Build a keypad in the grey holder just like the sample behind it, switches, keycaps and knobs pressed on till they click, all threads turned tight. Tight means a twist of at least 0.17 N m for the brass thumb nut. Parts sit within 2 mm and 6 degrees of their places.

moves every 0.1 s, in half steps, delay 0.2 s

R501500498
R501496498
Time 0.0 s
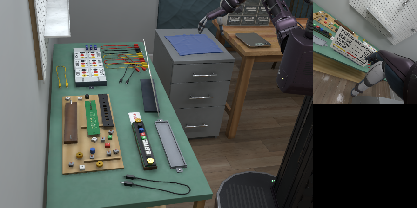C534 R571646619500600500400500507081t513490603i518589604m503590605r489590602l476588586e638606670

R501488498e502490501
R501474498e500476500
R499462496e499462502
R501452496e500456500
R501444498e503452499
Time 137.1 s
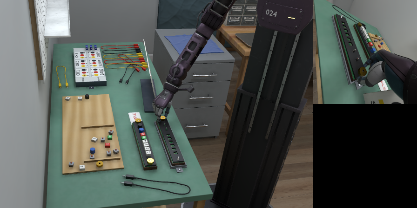C534 R523718551500600500437500423019t512518604i512561605m505537562r492534555l482533550e567620591

R499500496500520500500t500505500i500494500
R499500496500526500500i500499500e466486508
R501500498500538500500t501505498i501494498
R499500497500560500500t502510496i502489496m500500498r500500498l500500498
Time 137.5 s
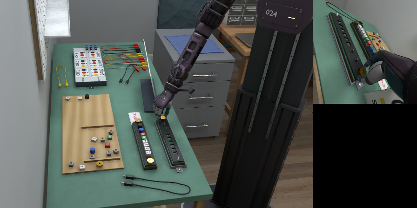C534 R522718551500600500430500429012t512522605i512555606m505537562r492534555l482533550e564619592

R501500498500580500500t503515495i503484495m500500497l501500498
R503500499500590500500i502486496r500500497e525522481
R503498497500592500500m500500497l501501498
R501498496501596498500r500500498l500500498
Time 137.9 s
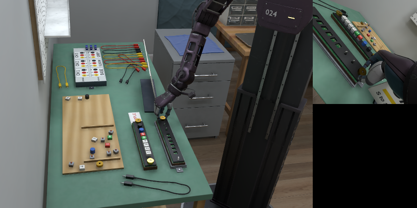C534 R522718551500600499408500462010t511522604i513553605m505537561r492534554l482533548e561618592

R501500496501596498500m500500497r500500498
R501500496502596501500r500500498l500500498e537544440
R501498496502594501500
R499498496500594500500i502486495m500500498r500500498l500501498
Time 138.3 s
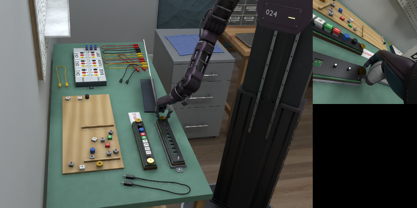C534 R522718551500600499404501527010t512523604i513553605m505537558r492534552l482533546e569625585

R499500496500594500500
R501500496502594501500
R499498496502588501500t504515496m500500498r500501498l500501499
R501498496500558500500e498518442
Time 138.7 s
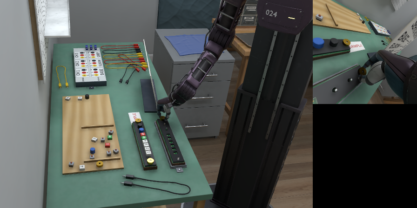C534 R522718551500600499440500580010t511523604i513553605m505537555r492533549l482534544e574633571

R501500496500524500500
R501500498
Rt502513496m500501499r499501499
hold
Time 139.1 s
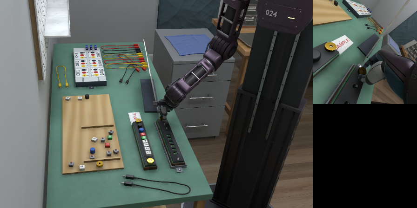C534 R523718551500600500478500598009t513524604i513554605m505537553r492534548l482535543e575637560

R499498497500494500500t501507498i501493498
R499498497500484500500t501500500i500500501m500499501r501499500
R501498498500472500500t500498500i500502500
R501500498500464500500t500496500i500504500
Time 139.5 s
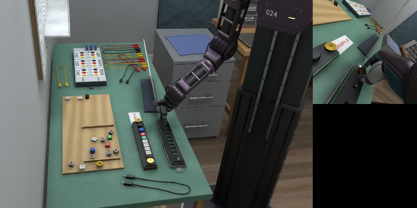C534 R523718551500600500477500597010t513524604i513554605m505538553r491535547l482535543e575637560

R501500498500450500500t500494500i500506499m500500502r500500502l500500501
R500500500500428500500i500506499m500500505r499499503l500500503
R500498500499414502500t500497500i500503500m500500505r499500506l500499503
R503500499499408502500m500500505l501498505e486462580
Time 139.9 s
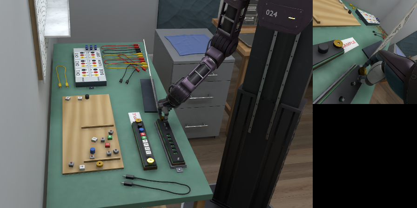C534 R522718551500600500453500588016t513520604i513559606m505537554r492534548l482535543e576635565

R503500499500406500500m500500504r500500503l500498503
R500500500500406500500m500500503r500500502l500500501
R501498498500404500500m500500502r500500502l500500502
R501498498498406499500e451458553
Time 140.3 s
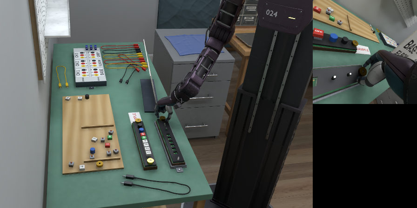C534 R522718551500600501410500544020t513517604i513562606m505537560r492534553l482533548e574628580

R501500498498408499500l500500501
R499500497500406500500l500500501
R499498497500406500500
R497498495500406500500
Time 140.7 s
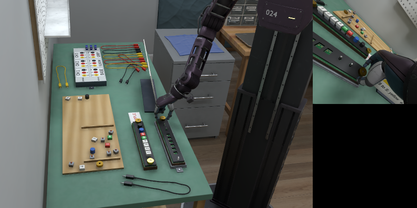C534 R522718551500600500402500479020t513517604i513562606m505537562r492534555l482533550e565620590

R502500501501426498500
R505500504501462498500e539518485
hold
hold
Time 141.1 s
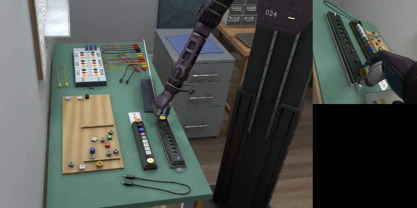C534 R522718551500600500433500426020t513517604i513562606m505537562r492534555l482533550e564619592

hold
hold
hold
R501500498500504500500t500505500i500494500
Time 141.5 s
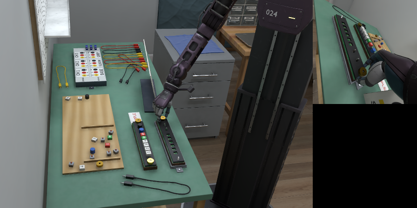C534 R523718551500600500437500423020t513517604i513562606m505537562r492534555l482533550e567620591

R501500498500508500500
R501500498500514500500i500494500
R499498496500518500500t500504500i500494500
R499498496500526500500t500503500i500498499
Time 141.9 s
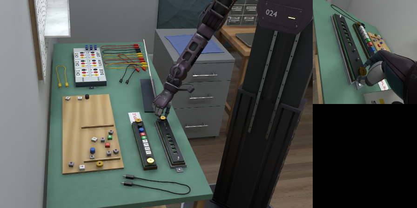C534 R523718551500600500435500424015t513520604i513558606m506537562r492534555l482533550e567620591

R499500497500538500500t500499500i500497499
R499500497500560500500t501506499i501493498l501500499
R501500498502580501500t502512497i502487497m500500497r500500497l501500498
R503500497502592501500t502517496i502486496
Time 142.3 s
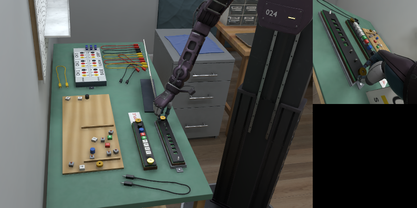C534 R522718551500600499422500438013t512521605i513556605m506537562r492534555l482533550e560617593

R505500497501594498500t503516495l500500498e537532470
R503500497500594500500t504516495i502486495m500500497r500500498l500500498
R501500496500594500500r500500498
R501500496500594500500t504515496m500500497r500500498l501500498e536542442
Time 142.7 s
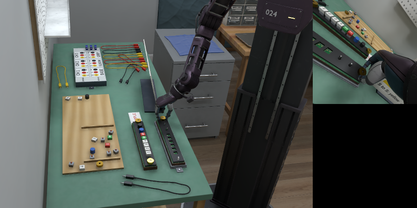C534 R522718551500600500400500493010t511523604i513553605m506537559r492534553l482533548e564621589

R501500496500596500500m500500497r500500498
R499500496500596500500
R499500496500594500500t505515496m500500498r500500498l500500498
R499500496503594499500e498532423
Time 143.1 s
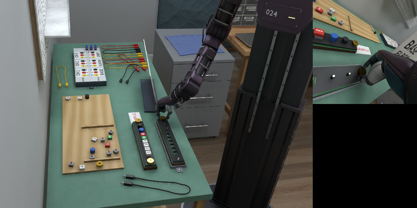C534 R523718551500600499417500556010t511523604i513553605m506537556r492534551l483533546e572629579

R499500496502588501500t506515496m500501498r500501498e497530419
R501500496500558500500
R503500497500526500500
hold
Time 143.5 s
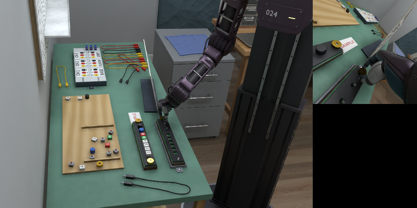C534 R522718551500600500467500595010t510523604i514553605m506537554r492534549l482533544e574636563

Rt507515496r500501499l500501499
hold
R501500496500494500500t504508498i500493498
R501500496500482500500t499500500i500499500r500499501l500499501
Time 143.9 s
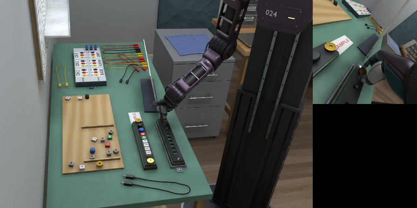C534 R523718551500600500478500598010t511523604i514554605m506538553r492535548l482534544e574637560

R501498498500472500500t499497500i500502500r500499501l500499501
R501498498500464500500t500495500i501503500
R501498498499450502500t500494500i500505500m500499502r500500502l500500501
R498498499499428502500t501496500i499506499m500500505r500500503l500500503
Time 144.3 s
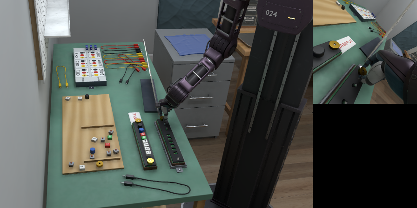C534 R523718551501600500465500594013t510522604i514556606m506538553r492534548l482533544e575636562

R500498500500412500500t502498501i499504500m500500505r500499503
R500498500500406500500t502499500m500500505r500500505l500500501
R501498498500406500500m500500504l500500502
R501500498499404502500m500499504l501500503e462456570
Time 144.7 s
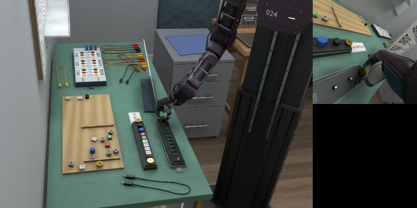C534 R522718551500600500423500564020t512517604i513562605m506538557r492534551l482533547e576632573

R501500498497404501500l500500501
R500500500498404499500r499500501l500500502
R499498497500406500500l500500501
R499498497500404500500
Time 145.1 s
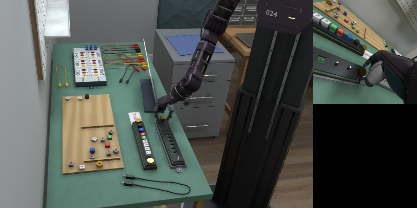C534 R523718551500600500400500502020t513517604i513562605m506537562r492534555l482533549e569624587

R501498498500424500500
R500500500501460498500
hold
hold
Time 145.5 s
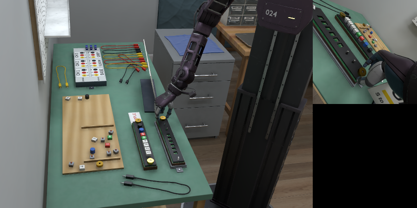C534 R523718551500600500415500447020t513517604i513562605m506537562r491534555l482533550e562618593

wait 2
Rt500504500i500495500
hold
Ri500494500
Rt500503501i500494500
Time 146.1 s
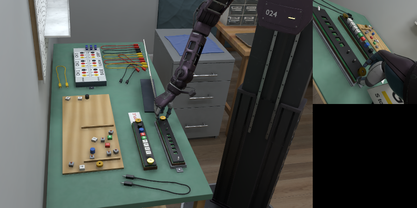C534 R523718551500600500416500446019t513517604i513561606m506537562r491534555l482533550e561617593

Rt500503501i500494500
Rt500504500i500496500
Rt500506498i501492498
Rt502521493i504479492m500500498r500500498l500500499
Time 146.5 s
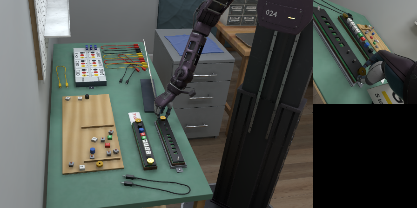C534 R522718551500600500416500446012t513521605i513555606m506537562r491534555l482533550e561617593

Rt504533486i507467483m500500497l501500498
Rt504536482i507464479r500500497
Rt504536482m500500497l501500498
R501502496m500500497r500500498l501500498
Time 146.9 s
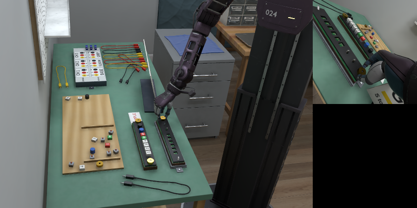C534 R522718551500600500416500446009t514523604i514553606m506537560r491534554l482533548e561617593

Rr500500498
Ri508464479m500500497r500500498l500500498
R501502498
Rt503535482m500500498r500500498l500500498
hold
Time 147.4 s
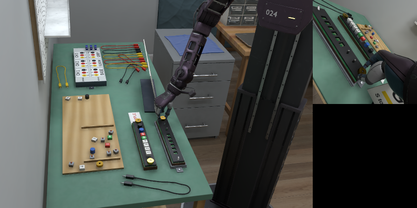C534 R523718551500600500416500446008t514524604i513553605m506537556r491534551l482533546e561617593

R501502496500506500500m500501498r500501498l500501498
R499502496500536500500e504506493
R501502498500562500500
R503502499500550500500
Rr500501499l500501500
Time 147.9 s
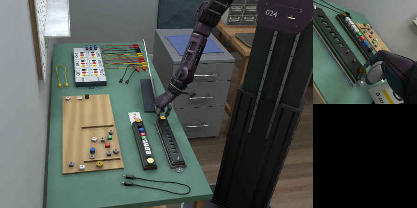C534 R522718551500600500411500454009t512524604i513553605m506538553r492534549l482534543e562618592

hold
Rt511534483r500501499
hold
R500502500500520500500
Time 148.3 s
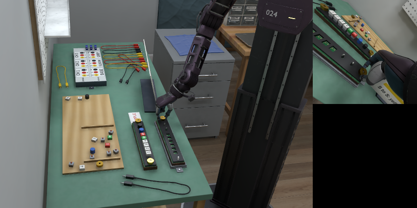C534 R523718551500600500403500474008t507525604i513553606m506538553r492535548l482535543e565620591

R500502500500554500500e519520481
R503502499503560499500t512535482i507465479r500501499
R503502499503536499500
hold
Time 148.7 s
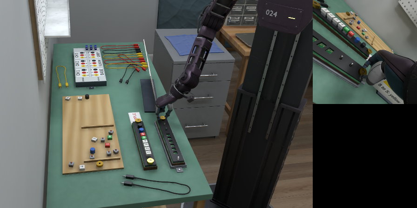C534 R522718551500600499401500490008t507525604i514553605m506538553r492536548l482535543e567621589

hold
R502500501500510500500t516535482i507466480
R502500501500516500500
hold
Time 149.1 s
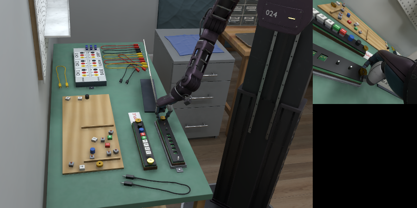C534 R522718551500600500400500505008t506525603i514552605m506538553r492536547l482535543e568623587

Rt516536481
R503502499500502500500
hold
hold
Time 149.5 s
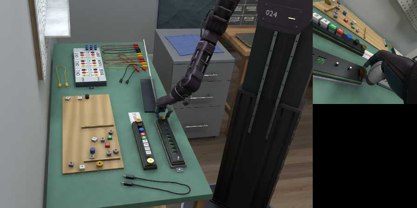C534 R522718551500600500401500512008t508524604i513552605m506538553r492536547l482535543e569624587

R503502499500510500500
R503502499501516498500
Rt515536480i507466481
R503502499500506500500
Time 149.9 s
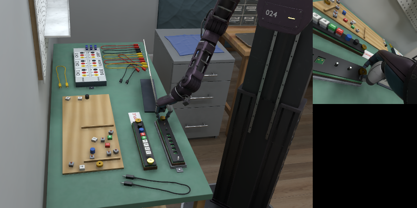C534 R522718551500600500401500514008t509524604i513553605m506538553r492536547l482535543e570624586

hold
hold
hold
R501500496500510500500
